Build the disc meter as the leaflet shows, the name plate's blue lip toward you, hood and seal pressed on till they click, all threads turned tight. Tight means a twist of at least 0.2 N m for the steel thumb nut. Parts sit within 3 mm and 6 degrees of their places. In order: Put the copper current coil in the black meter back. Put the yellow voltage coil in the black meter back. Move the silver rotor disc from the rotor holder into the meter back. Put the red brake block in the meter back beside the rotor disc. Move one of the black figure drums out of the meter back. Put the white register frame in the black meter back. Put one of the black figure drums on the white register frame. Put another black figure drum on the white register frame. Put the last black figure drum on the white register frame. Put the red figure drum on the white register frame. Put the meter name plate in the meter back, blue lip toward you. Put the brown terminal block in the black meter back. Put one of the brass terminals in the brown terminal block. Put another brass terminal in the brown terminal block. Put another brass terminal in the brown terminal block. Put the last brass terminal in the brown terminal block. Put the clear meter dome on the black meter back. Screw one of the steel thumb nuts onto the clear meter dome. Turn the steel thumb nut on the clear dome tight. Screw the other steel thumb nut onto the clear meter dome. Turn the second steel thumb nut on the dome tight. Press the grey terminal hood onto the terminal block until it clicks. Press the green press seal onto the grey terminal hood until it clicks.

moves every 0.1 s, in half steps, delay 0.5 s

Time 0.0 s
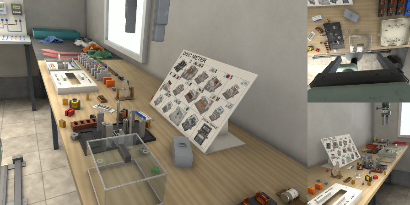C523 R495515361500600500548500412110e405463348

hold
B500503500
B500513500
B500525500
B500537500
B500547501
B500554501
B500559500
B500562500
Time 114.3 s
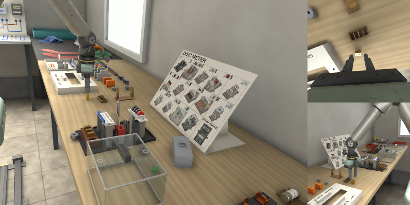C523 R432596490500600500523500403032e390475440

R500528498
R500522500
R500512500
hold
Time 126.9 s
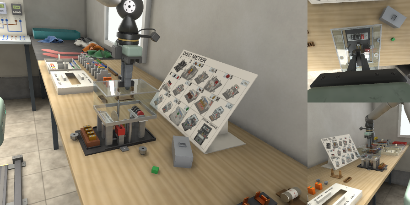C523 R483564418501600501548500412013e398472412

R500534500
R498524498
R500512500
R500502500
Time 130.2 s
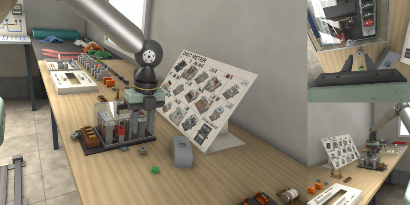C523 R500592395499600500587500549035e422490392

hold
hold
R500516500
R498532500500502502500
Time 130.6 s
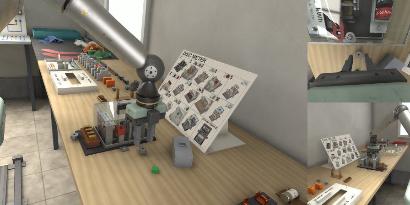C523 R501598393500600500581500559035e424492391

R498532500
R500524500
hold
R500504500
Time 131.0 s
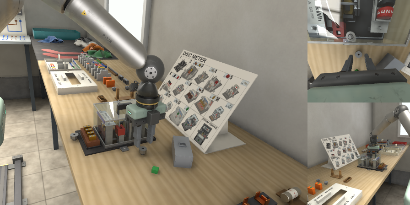C523 R501599393500600500581500559035e424492391

R500500500500500498479
hold
hold
hold
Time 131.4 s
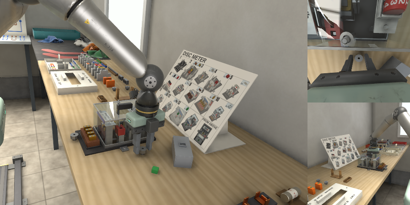C523 R501605393499600500581500558035e426495391

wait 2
R500478500
R498452502500496500500
R491428509500486500500
R486416518500476500500
R481408522500468500500
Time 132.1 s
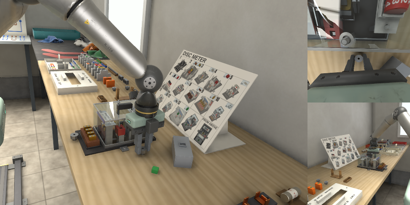C523 R501605393500600500581500558025e426495391

R479410525500462502500
R477424527500458502500
R475442529500456500500
R473462529500456500500
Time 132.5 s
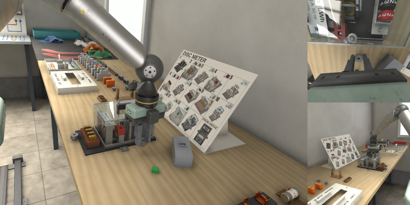C523 R500593394501600500577499564025e420488391

R475480527500458500500
R483500522500468500500
R490514515500478500500
R495522509500488502500
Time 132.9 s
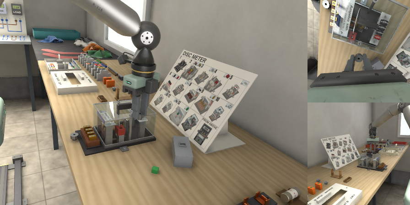C523 R494573401500600500550500586025e410480393

R496522502
R500514500
R500506500
hold
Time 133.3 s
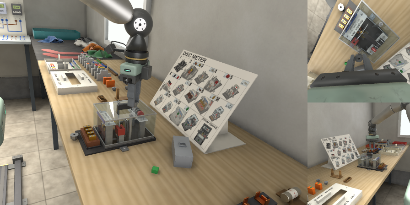C523 R490572406500600500528500596025e407478393

hold
hold
R500502500
R500506500
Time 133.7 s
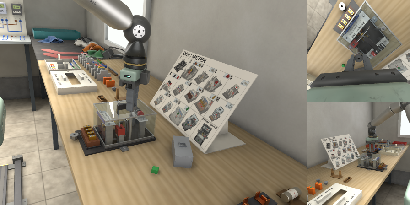C523 R489575406500600500525500597025e408479393

R500508500
R500510500
R500510500502500498500
R500508500
R500504500500500500500
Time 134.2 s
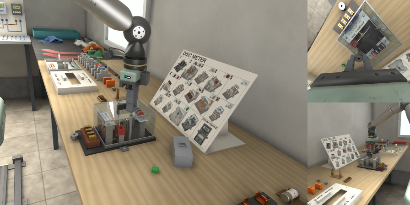C523 R489576406500600500525500597025e409479393

hold
hold
R500502500500542500500
R500502500500586500500
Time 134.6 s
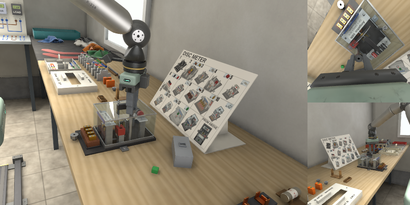C523 R489578406500600500525499597025e409479392

R500502500500600500500
R500502500500600500500
R500502498500602500500
R500502498500602500500
R500502498500600500500
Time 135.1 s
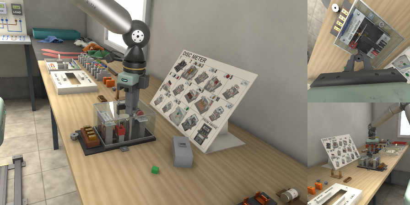C523 R489578406500600500555499584025e409479395

R500502498500600500500
R500502498500602500500
R500502498500602500500
R500502498500602500500
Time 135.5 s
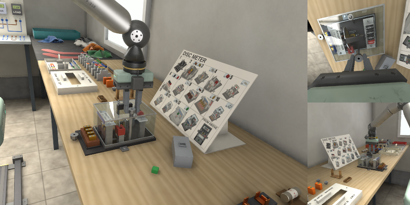C523 R489578406501600500598499521025e409478400

R498502498500602500500
R498502498500602500500
R498502498500600500500
R498502498500600500500
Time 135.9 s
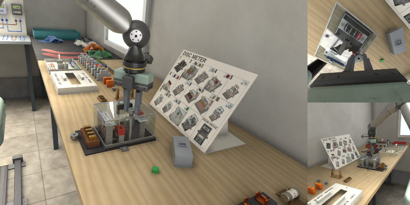C523 R490578406500600500578499438025e409478406

R498502498500600500500
R498502500500602500500
R498502500500602500500
R498502500500600500500
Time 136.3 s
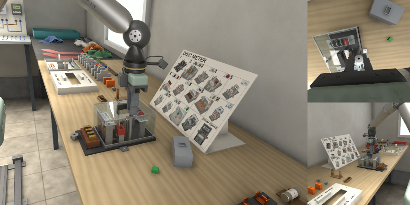C523 R490578406500600500521499402025e409478411

R498502500500600500500
R498502500500602500500
R498502500500600500500
R498502500500600500500
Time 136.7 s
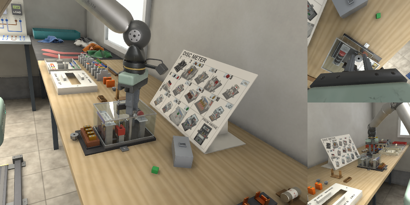C523 R490578406500600500438500421025e409479416

R498502500500602500500
R498502500500602500500
R500502500500600500500
R500502500500600500500
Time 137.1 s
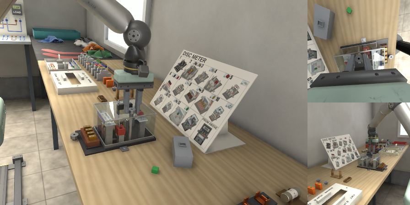C523 R489578406500600500401500487025e410480421

R500500500500594500500
R500500500500558500500
hold
R500500500500502500500
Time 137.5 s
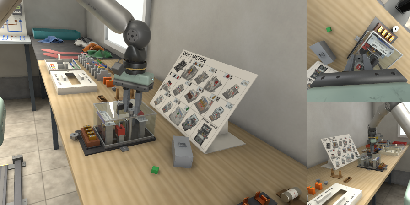C523 R489578406499600500415499553025e410482427

hold
R500500500500500500510
R500500500500500500506
hold
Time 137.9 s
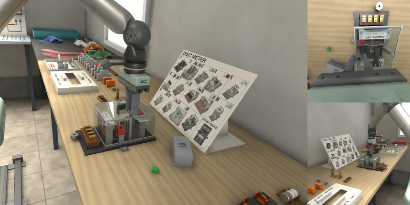C523 R489578406500600500447499585025e411483431

hold
R500500500500492500500
R500500500500456500500
R500500500500418500500
R500500500500402500500
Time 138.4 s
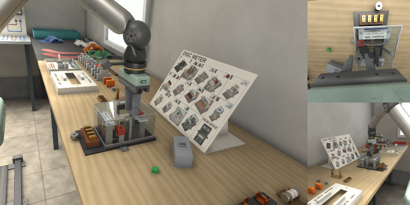C523 R489578406500600500447499585035e411483431

R500500500500400500500
R500500500500400500500
R500500500500398500500
R500500500500398500500
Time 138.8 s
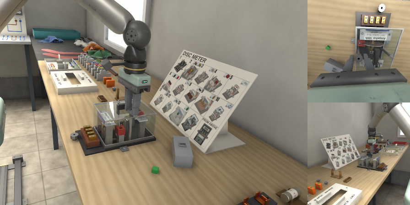C523 R489578406499600500422499563031e410482428

R500500500502398500500
R500500500500398500500
R500500500500400500500
R500500500500400502500
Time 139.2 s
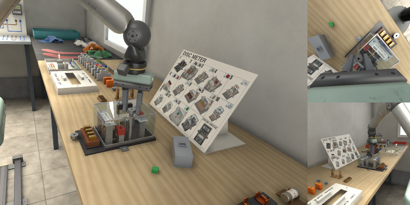C523 R489578406500600500401500490031e410480422

R500500498500398500500
R500500500500398500500
R500498500500400500500
R502500500500398500500
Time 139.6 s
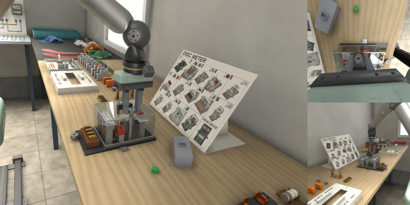C523 R489578406500600499430500429031e409479417

R500500500500398500500
R500500500500400500500
R500500500500400500500
R500500500500398500500
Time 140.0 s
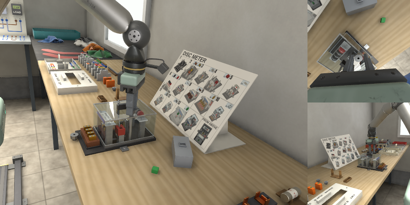C523 R489578406500600499500499400031e409478411

R500500500500398500500
R500500500500400500500
R500500500500400500500
R500500500500398500500
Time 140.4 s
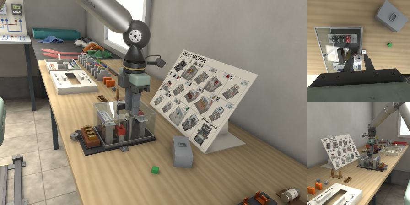C523 R489578406500600500571499429031e409478406

R500500500500398500500
R500500500500398500500
R500500500500406500500
R500500500500444500500
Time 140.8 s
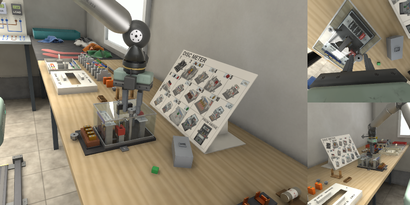C523 R489578406500600500600500500031e409478401

R500500500500482500500
hold
R500500500500500500484
hold
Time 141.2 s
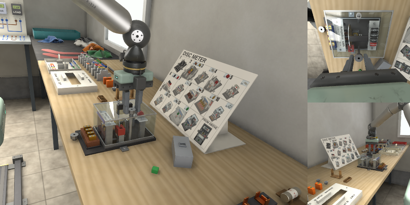C523 R489578406500600500571500571031e409479396

hold
hold
hold
hold
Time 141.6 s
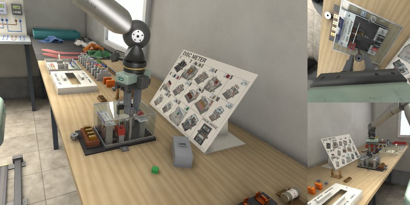C523 R489578406500600500558500581031e409479395

R500500500500544500500
R500500500500588500500
R500500500500600500500
R500500500500600500500
R500500500500602500500
R500500500500602500500
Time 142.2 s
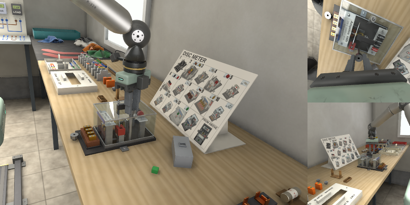C523 R489578406500600500569500572023e409479396

R500500500500600500500
R500500500500602500500
R500500500500602500500
R500500500500600500500
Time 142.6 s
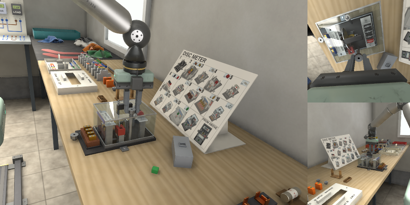C523 R489578406500600500599500513023e409478402

R500500500500600500500
R500500500500602500500
R500500500500602500500
R500500500500602500500
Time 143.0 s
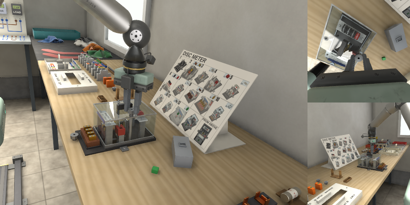C523 R489578406500600500573500431023e409478407

R500500500500602500500
R500500500500602500500
R500500500500600500500
R500502500500600500500
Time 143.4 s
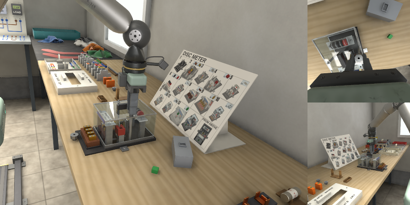C523 R489578406500600500513500401023e409478412

R500502498500602500500
R500502498500602500500
R500502500500602500500
R500502500500602500500
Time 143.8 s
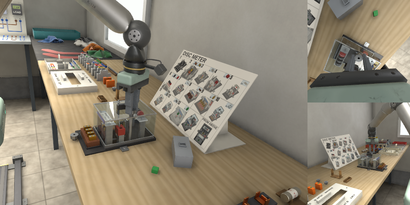C523 R489578406500600500439500421023e409479417

R500502500500600500500
R500502498500600500500
R498502500500602500500
R498502500500594500500
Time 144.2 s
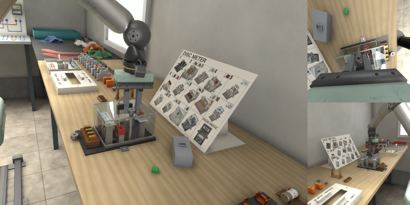C523 R489578406500600500401500487023e410480423

R498502500500558502500
R498502500500520502500
hold
hold
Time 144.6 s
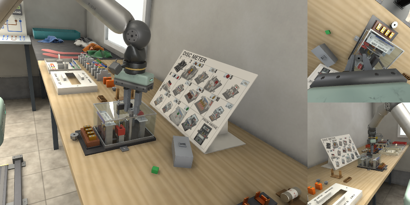C523 R489578406500600500427500569023e410482429

R498502500500500500510
R498502500500500500508
R500500500
hold
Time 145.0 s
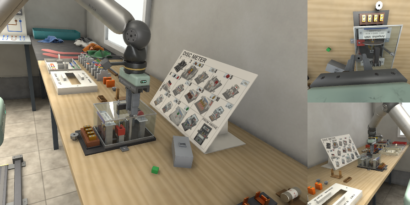C523 R489578406500600500448500585023e411483431

R500500500500476500500
R500500500500434500500
R500500498500406500500
R500500498500398500500
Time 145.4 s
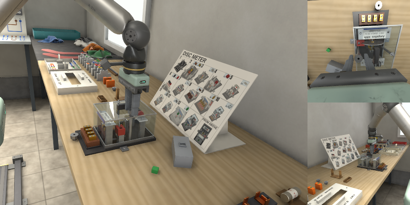C523 R489579406500600500448500585031e411483431

R500500500500400500500
R500498500500400500500
R500500500500398500500
R500500500500398500500
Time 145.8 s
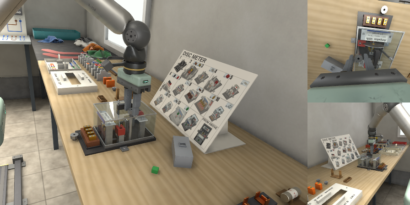C523 R489579406500600500417500555031e410481427

R500500500500400500500
R500500500500400500500
R500500500500398500500
R500500500500398500500
